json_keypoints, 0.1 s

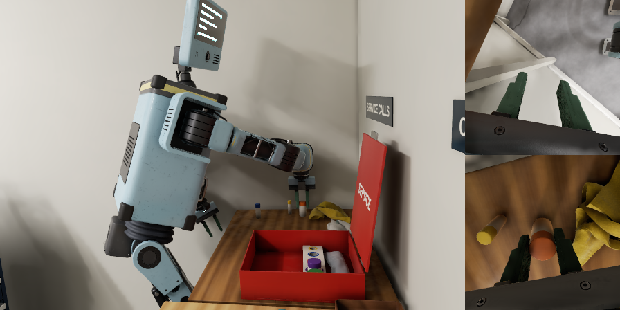R 557 30 811, 2 1 -100, 85 -52 1, 29. L 202 182 707, 36 -21 -91, -91 13 -39, 39. Base. Camera -239 -1288 1285, 34 93 -16, 93 -36 -6
{"right": {"points": [554.7, 28.4, 931.1, 535.5, 42.5, 811.0, 577.7, 16.8, 811.4]}, "left": {"points": [158.5, 206.9, 815.8, 175.0, 185.4, 695.2, 228.9, 177.7, 718.6]}, "base": [0.0, 0.0, 0.000]}

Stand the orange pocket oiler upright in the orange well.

{"right": {"points": [554.3, 26.5, 943.1, 536.2, 39.8, 823.0, 575.9, 15.7, 823.3]}, "left": {"points": [158.5, 207.3, 816.0, 175.2, 185.6, 695.4, 229.1, 177.9, 718.8]}, "base": [-0.2, -0.1, 0.000]}
